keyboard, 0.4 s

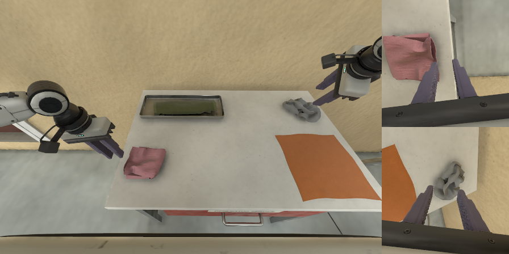R 455 336 407, 23 87 44, 29 -49 82, 50. L -268 465 243, 15 99 0, -99 15 -3, 30. Base. Head 0 52. Camera 1328, 0 79 62, 100 0 0

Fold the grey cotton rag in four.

R> d9 f3 w2 l1 L> d1 r17 w3 k1 q6 l1 z3
